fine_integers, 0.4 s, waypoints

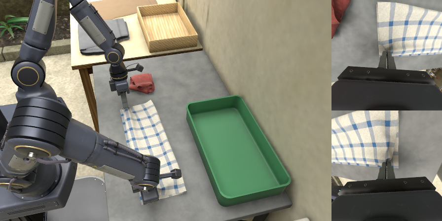R 402 -253 859, 1 28 -96, 6 -96 -28, 3. L 386 151 861, 4 -28 -96, 5 -96 28, 3. Base. Camera 356 -705 1714, 16 67 -73, 97 -23 0
40235,-25328,85942,-28539,-804,-252,261,38627,15134,86090,28563,735,508,276,0,0,0

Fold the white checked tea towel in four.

38917,-25633,83971,-28984,-953,147,2960,37153,15309,84072,29084,928,67,2976,26,30,-3
